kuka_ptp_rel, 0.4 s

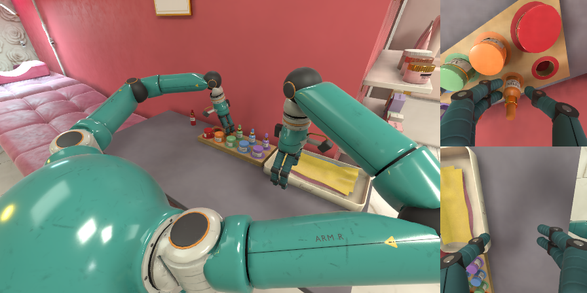R joints 130 93 -58 122 115 -106 -116, 426 -261 143, 9 -1 -100, -100 0 -9, 79, tips 0 -49 146, 12 47 146, -12 47 147. L joints 132 58 -81 81 -83 80 113, 656 110 54, 23 -13 -97, 50 87 0, 35, tips 0 27 145, 12 -25 146, -12 -26 146. Torso joints 252. Base. Camera -10 -379 503, 65 52 -55, 61 -79 -2

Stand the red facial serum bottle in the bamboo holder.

L: PTP_REL {A1 1.80, A2 -0.22, A3 0.82, A4 -1.37, A5 1.07, A6 2.28, A7 -0.65}
L: GRIP(35.6)
